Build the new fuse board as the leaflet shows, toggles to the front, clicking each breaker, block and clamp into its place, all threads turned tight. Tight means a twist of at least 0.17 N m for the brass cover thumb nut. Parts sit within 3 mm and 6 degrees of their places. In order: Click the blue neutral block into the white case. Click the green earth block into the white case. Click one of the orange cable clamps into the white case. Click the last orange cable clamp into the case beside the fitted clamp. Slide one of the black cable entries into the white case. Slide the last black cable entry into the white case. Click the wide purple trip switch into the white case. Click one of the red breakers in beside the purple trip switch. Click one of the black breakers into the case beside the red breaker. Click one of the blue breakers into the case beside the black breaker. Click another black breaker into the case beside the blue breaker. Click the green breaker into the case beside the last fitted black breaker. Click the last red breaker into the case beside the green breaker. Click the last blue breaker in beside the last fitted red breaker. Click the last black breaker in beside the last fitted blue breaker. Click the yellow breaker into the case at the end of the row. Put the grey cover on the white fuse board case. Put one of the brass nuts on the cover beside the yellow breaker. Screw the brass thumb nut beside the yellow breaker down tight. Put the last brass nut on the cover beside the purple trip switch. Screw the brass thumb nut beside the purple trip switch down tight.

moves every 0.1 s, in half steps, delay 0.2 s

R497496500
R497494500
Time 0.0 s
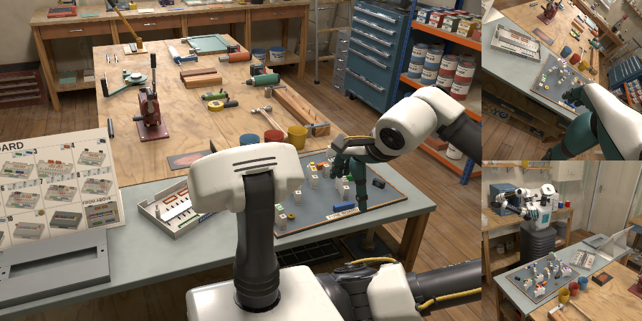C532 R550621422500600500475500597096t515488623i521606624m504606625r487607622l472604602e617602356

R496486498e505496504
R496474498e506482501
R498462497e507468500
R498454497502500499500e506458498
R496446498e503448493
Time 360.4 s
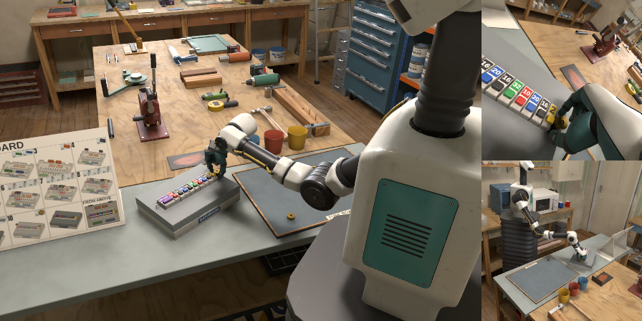C532 R475681529500600500429500570016t517526624i515570625m507543574r490540566l478539560e547643454

R530498501i499492499
R529498492i500489499
R513498501i501488498
R490498524i502488498
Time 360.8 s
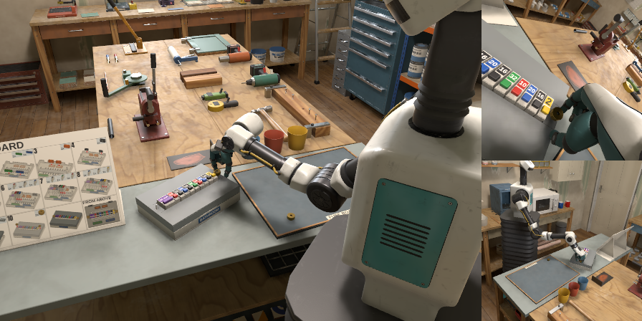C532 R480681530500600500429500570019t515526624i514575626m507543574r490540566l478539560e552645455

R466496541i501491498
R450496543i500498500
R459496524i500504501
R486496500i500505501
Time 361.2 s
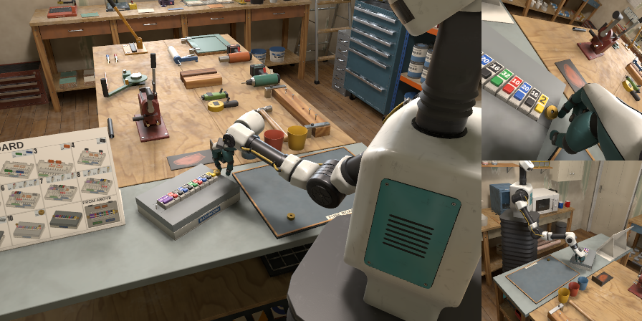C532 R479681534500600500429500570013t515526624i515563624m507543574r490540566l478539560e549642458

R506494484i500504501
R510494476t503502499
R499496474
R484496474t504500500
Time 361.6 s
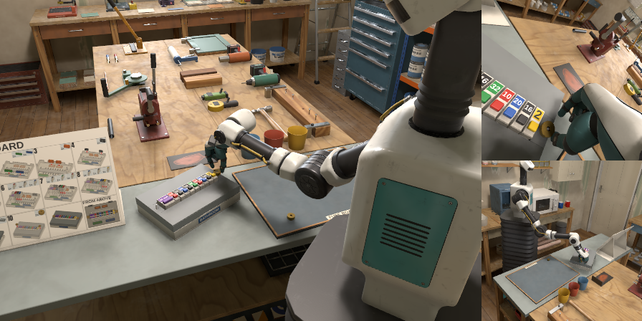C532 R475681537500600500429500570015t513525624i515567625m507543574r490540566l478539560e544638459

R485498476
R501496480t505503501
R511498487t506506500
R511496495t503504500
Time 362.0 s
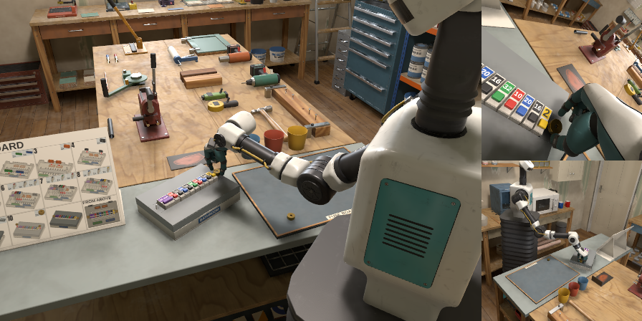C532 R474681532500600500429500570019t513521624i515568626m507543574r490540566l478539560e544640456

Rt499501500
Rt497499500
hold
R502496496
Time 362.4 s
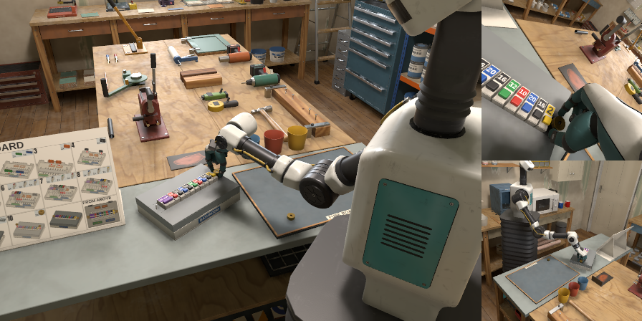C532 R475681531500600500429500570014t518527625i515568626m507543574r490540566l478539560e546642455

R505496487
R511496480
R515496487
R519498499i500497499
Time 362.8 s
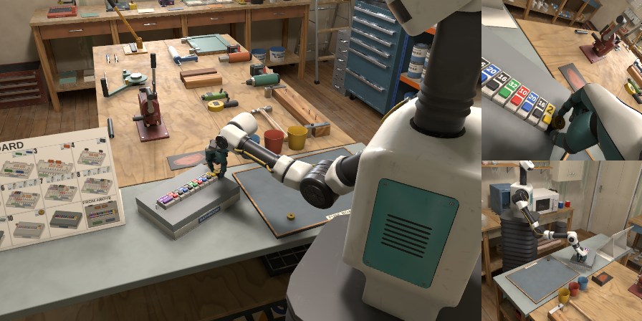C532 R475681530500600500429500570015t515525625i515568626m507543574r490540566l478539560e547642455

R524498503
R528498502i500492498
R529498496i500490498
R523498494i501488498
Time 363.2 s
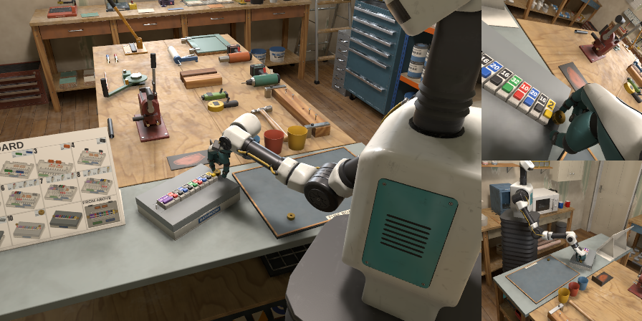C532 R478681530499600500429500570019t515525625i515575626m507543574r490540566l478539560e550644455

R501496512i502488498
R478496535
R455496544
R451496535i500502501
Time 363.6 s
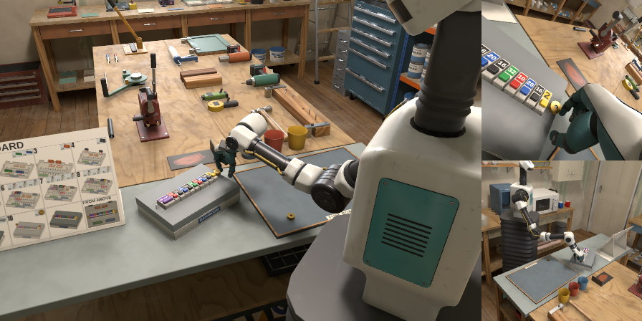C532 R482682531500600500429500570015t515525625i515567625m507543574r490540566l478539560e553645455

R471496511i499505502
R499496491i499505501
R511496477
R507496475t503501500
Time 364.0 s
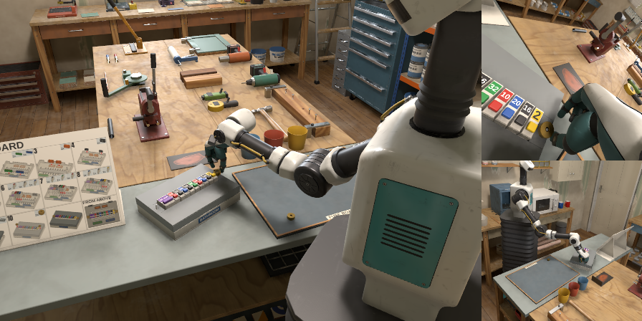C532 R474682538500600499429501570016t513523625i516565625m507543574r490540566l478539560e543637460

R492496474
R482496474t503501499
R497496468t504502499
R517496466t506504499
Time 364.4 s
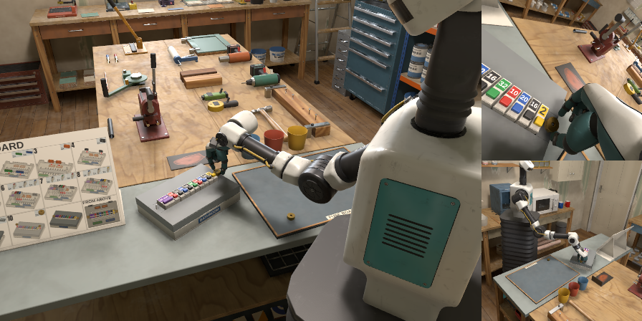C532 R475682534500600500429500570017t513524625i515568625m507543574r490540566l478539560e545640457

R528496480
R526496499t499500500
R526498506
R530498504i500493500
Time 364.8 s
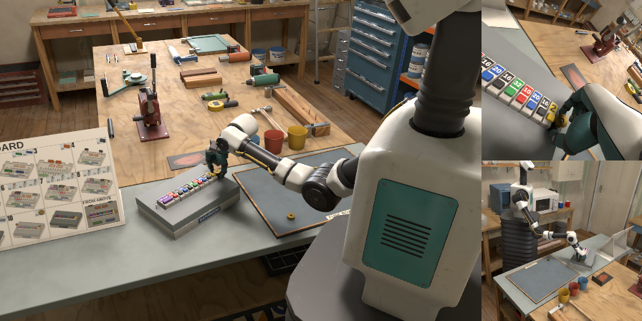C532 R476681529499600500429499570017t517526624i515572626m507543574r490540566l478539560e548644454

R529498496t499500501i500491499
R521498492i501489499
R501498512i502488498
R478498535
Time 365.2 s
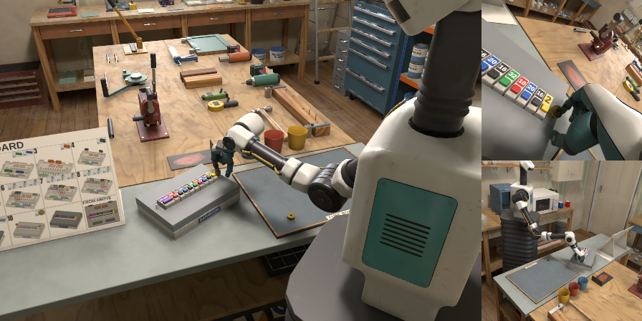C532 R481681530500600500429500570019t515525624i514574626m507543574r490540566l478539560e553645455

R458496544i501493499
R449496536i500501500
R472496512i499505501
R499494491
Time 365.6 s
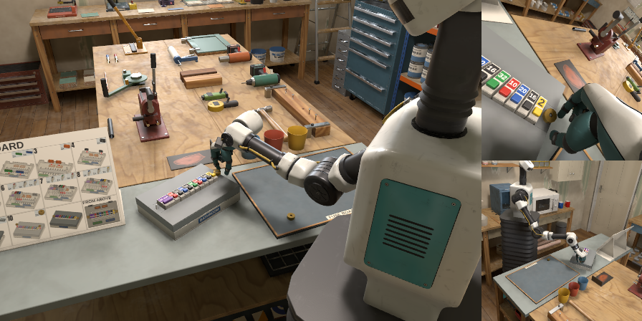C532 R478682535500600500429500570013t515525625i516563625m507543574r490540566l478539560e547640458

R511494477
R507496475t503501499
R492496474i500501500
R482496474t503501500
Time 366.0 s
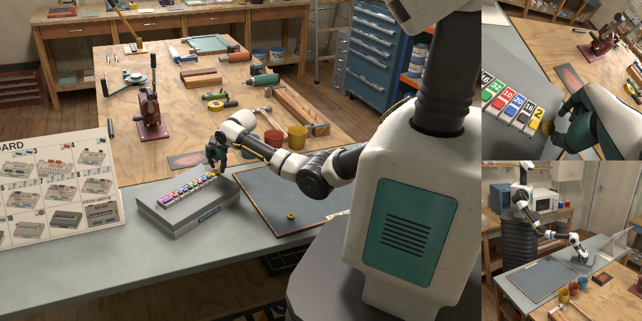C532 R475681536500600500429500570015t513525625i515567625m507543574r490540566l478539560e545639459

R495496469t504502500
R517498466t505504500
R528498480
R528496498t500501500
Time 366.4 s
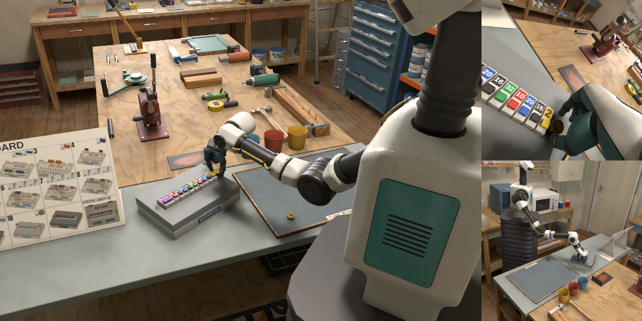C532 R474682531500600500429500570018t514523625i515568625m507543574r490540566l478539560e545641456

R526498506t499500500
R530498504t498499500i500493499
R529498496i500491498
R523498491i500489498
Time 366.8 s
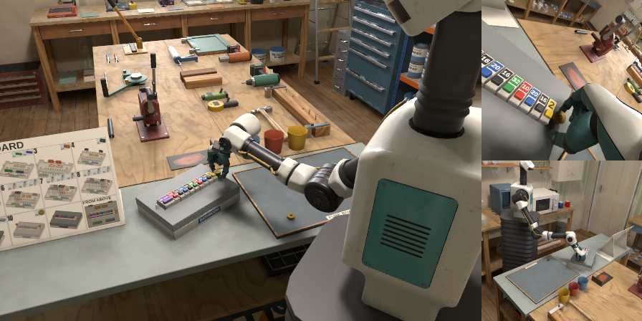C532 R478681529499600500429499570018t516526624i515575626m507543574r490540566l478539560e550644455

R501496512i501489498
R478498535i502490499
R456496546i501494499
R451496535i500502501
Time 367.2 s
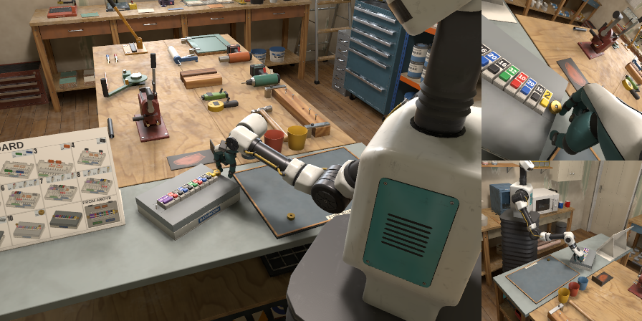C532 R482682530500600500429500570015t515525624i515568625m507543574r490540566l478539560e553645455

R470496514i499505501
R499496491
R511494477
R507494475t503502500
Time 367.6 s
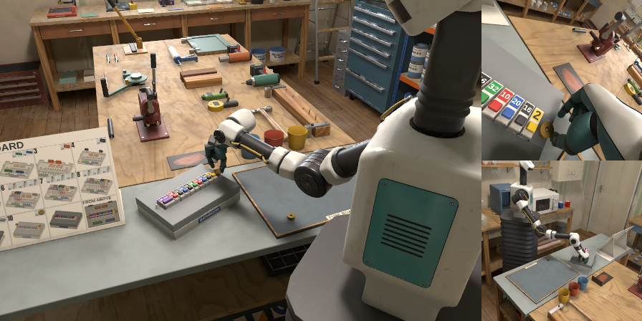C532 R474682538500600499429501570017t513523625i515566625m507543574r490540566l478539560e543636460

R492496474i500501500
R483498476t503502500
R492498479t504502500
R506496484t506504500
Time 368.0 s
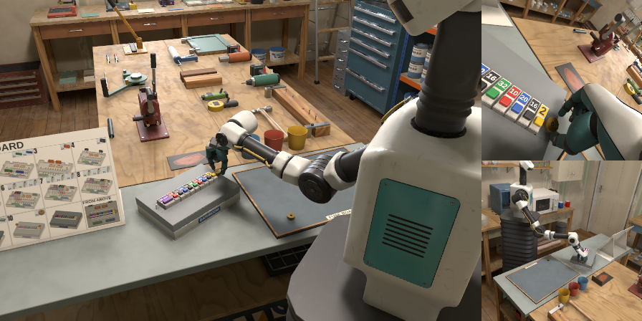C532 R475682534500600500429500570017t513524624i515568625m507543574r490540566l478539560e545640457

R510496490t505505499
R509496496
Rt499500500
Rt498499500
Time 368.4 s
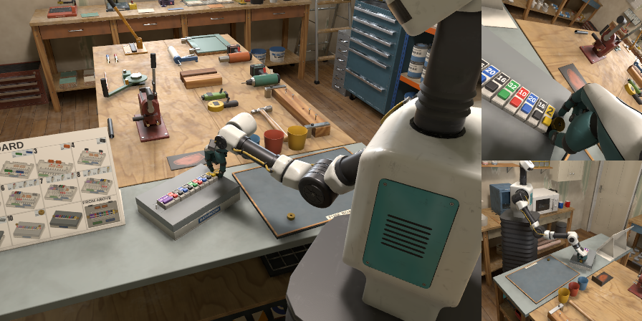C532 R475682531500600500429500570015t517526624i515568625m507543574r490540566l478539560e546642456

hold
R501496492
R506496481t499499500
R512496482
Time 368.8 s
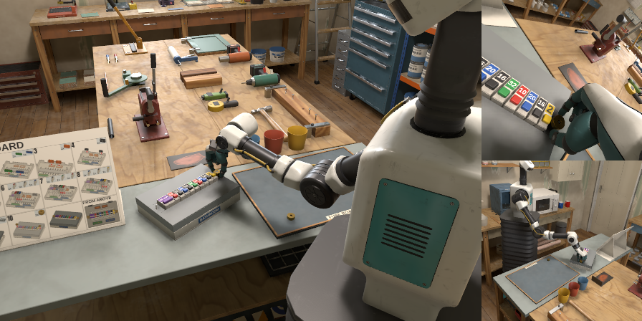C532 R475682531500600500429500570015t516526624i515568625m507543574r490540566l478539560e547642455

R517496493
R521498502i501495499
R525498504i501493499
R529498499i501491499
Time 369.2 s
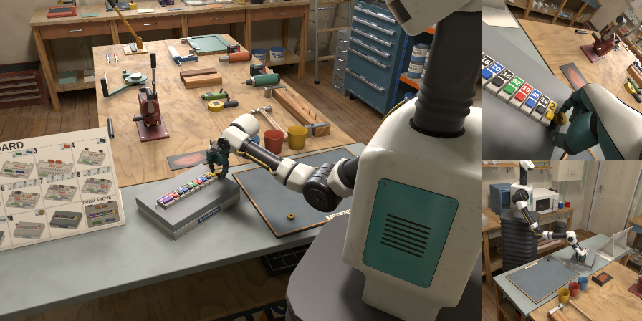C532 R477682529499600500429500570018t515525624i515574626m507543574r490540566l478539560e549644454

R529498492i500489498
R514498500i501488498
R490496524i501489498
R466496541i501492499
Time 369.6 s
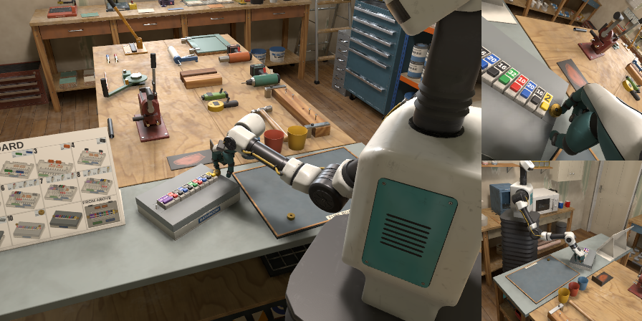C532 R481682530500600500429500570018t515525624i514573626m507543574r490540566l478539560e553645455

R448494544i500499500
R459496524i500504501
R486494500i500506501
R507496483
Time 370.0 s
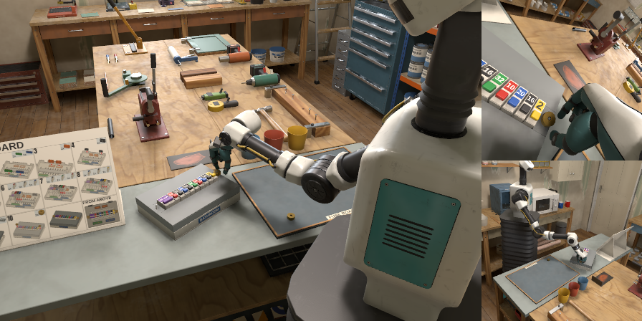C532 R477682536500600499429500570013t515525624i516562624m507543574r490540566l478539560e546639459

R510496476t502502500
R500496476500502500500t503501500
R484496474
R488496472t503502500i499500500
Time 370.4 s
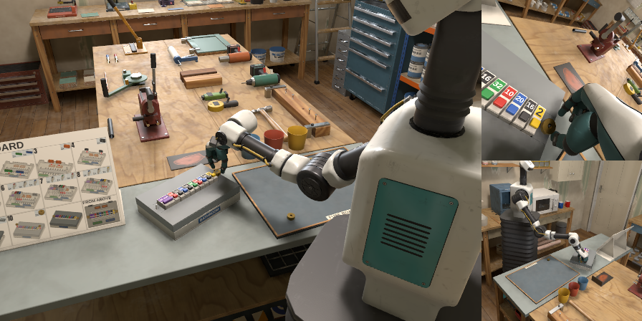C532 R476682536500600500429500570016t513525624i516568625m507543574r490540566l478539560e545639458

R506496464t505503500
R524498471t505505500
R527498490t501502500
R527498503t499500500
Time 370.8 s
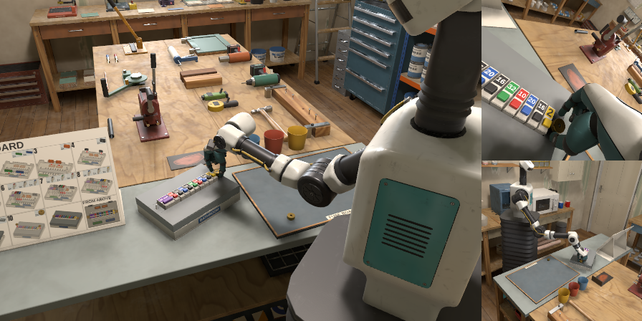C532 R474682530500600500429500571016t515524624i515568625m507543574r490540566l478539560e546642455

R529498506t498499500
R530498501i501492499
R529498492i501490499
R512498499i502489499
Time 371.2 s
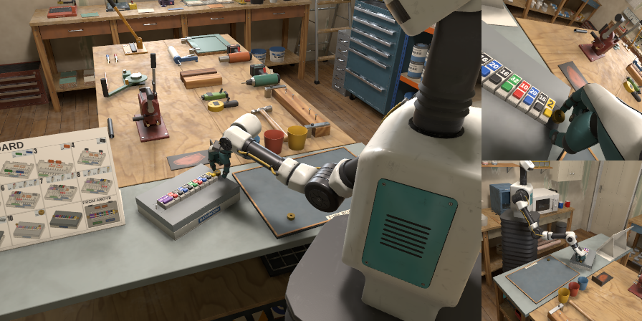C532 R479682530499600500429500571018t516526624i514575626m507543574r490540566l478539560e550644455

R490498524
R466496541i501493499
R450496543i500498499
R457496526i499503500
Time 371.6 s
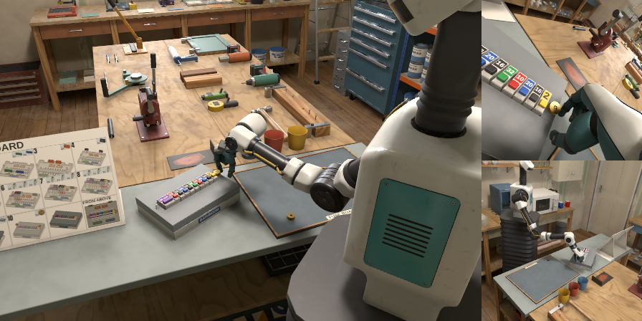C532 R481682532500600500429500571014t515526624i516565625m507543574r490540566l478539560e552644456

R486496500i499505501
R507494483
R511494475t503502500
R500496476
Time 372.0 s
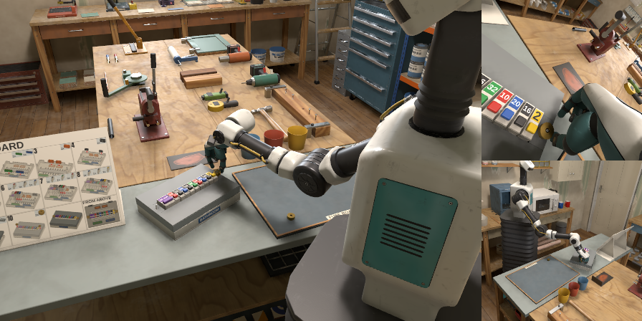C532 R474682538500600499429501571016t513524624i515566625m507543574r490540566l478539560e543637460

R484496474t503500500
R488496472t503501500
R506496464t505502500
R522496469t505504500
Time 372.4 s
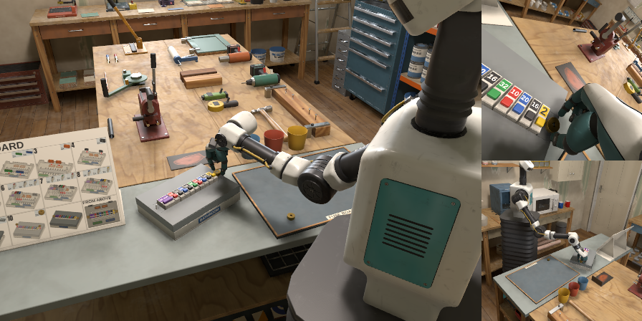C532 R475682533500600500429500571017t512524624i515568626m507543574r490540566l478539560e545640457

R527496490t501502500
R528498505t499500500
R529498506i500494499
R529498499i500492499
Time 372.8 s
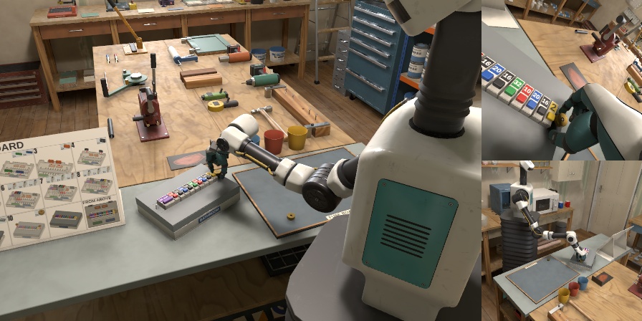C532 R476682529499600500429500571018t517526625i515573626m507543574r490540566l478539560e548644454

R527498490t499500500i501490498
R513498501i501489498
R490498524i502490498
R464496543i501493499
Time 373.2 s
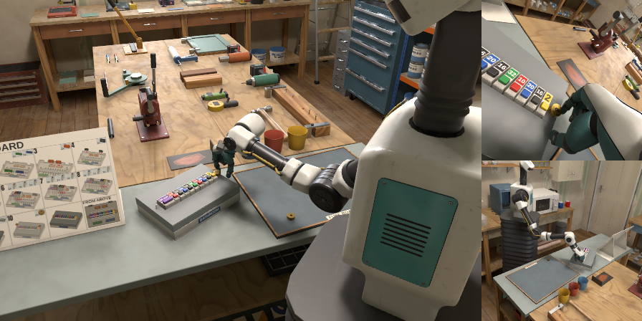C532 R482682530500600500430500571018t516525625i514573626m507543574r490540566l478539560e553645455

R450496543i501500500
R459496524i500504501
R486496500i499505501
R507494483
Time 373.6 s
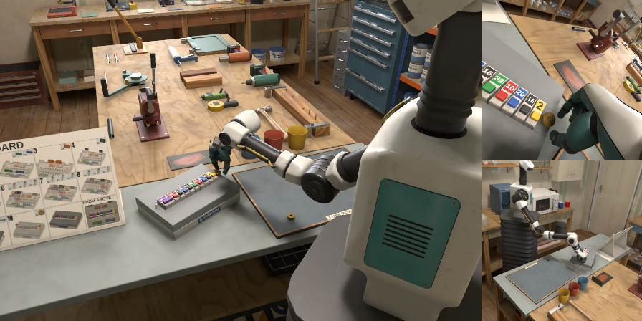C532 R477682536500600499429501571013t515525625i516563624m507543574r490540566l478539560e545639459

R510494476
R500496476t503501500
R484496474
R485496476t504501500
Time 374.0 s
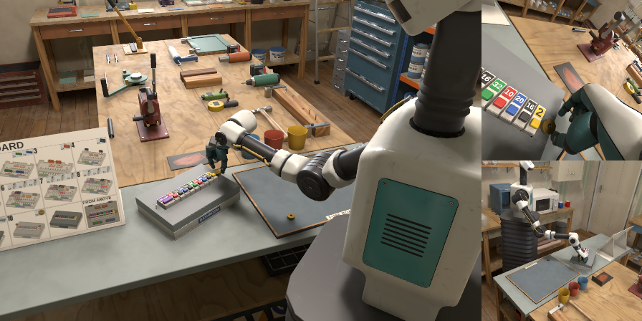C532 R476682536500600500429500571016t513525624i515568625m507543574r490540566l478539560e545639458

R499496481
R511496487500488500500t506505499
R513496494500468500500
R508496497500452500500t500501500
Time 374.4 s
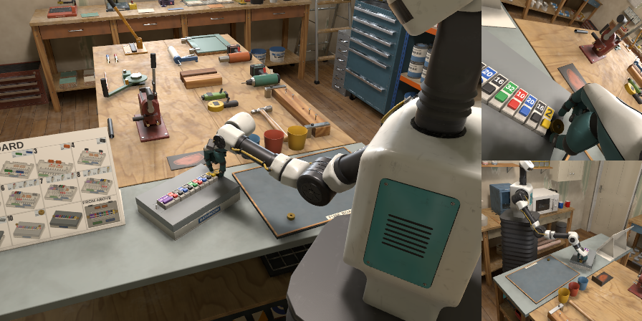C532 R474682531500600500429500571018t515523625i515568625m507543574r490540566l478539560e545641456

R503496498500446500500t498499500
R499496498501456502500
R499496498501476502500
Rt499500500
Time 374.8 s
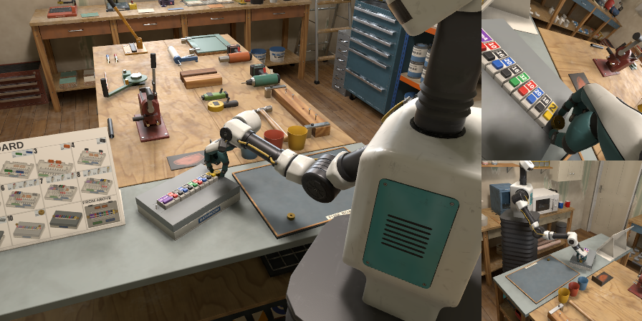C532 R475682531500600500413500549015t517526624i515568625m507543574r490540566l478539560e548640460

R502494496
hold
hold
R500498497t500504500i500495500
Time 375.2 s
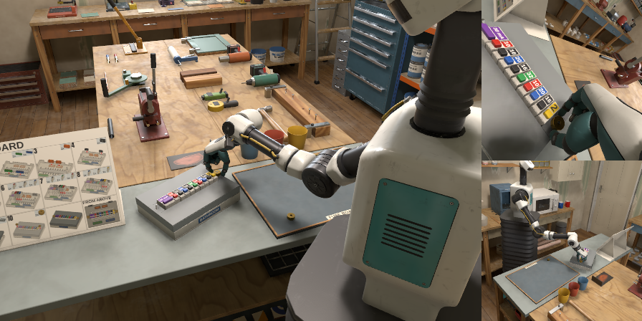C532 R475682531500600500408500539015t515525624i515568625m507543574r490540566l478539560e549638462

R500498497499500498500
Rt500504500i500495500
Rt500499500i500498500
R502498496t501515496i502484495m500500498r500500499l501500499
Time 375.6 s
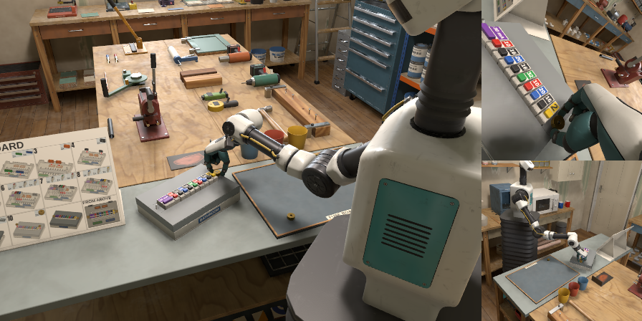C532 R475682531500600500408500539011t515528624i515565626m507543574r490540566l478539560e549638462

R502498496500504500500t503530489i506470487m500500497r500500497l501500497
R502496496500516500500t505539481i508461479m500500497
R502496496500532500500i508462479m500500497r500500497l501500497
R500496497500540500500t505538481i508461478m500500497r500500497l501500497
R500496497500542500500m500500497r500500497
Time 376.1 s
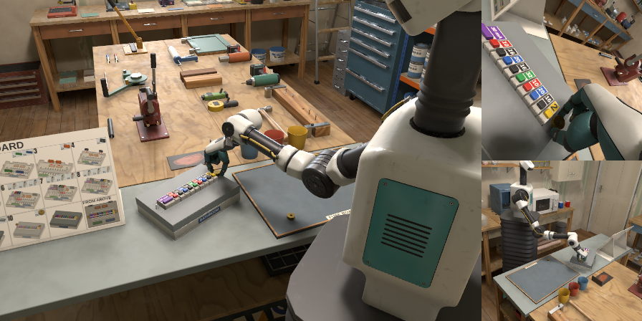C532 R475682531500600500410500543008t515531624i515563625m507543572r490540563l479539557e548639461

R500496497502542499500t505536483i508462480m500500497r500500497l500500498
R500496497502544499500t505534484i507464482m500500497r500501497l500500498
R500496497502544499500t505532486i506467484m500500497l500501498
R500496497500542500500t504530488i506469486m500500497r500501498l500501498
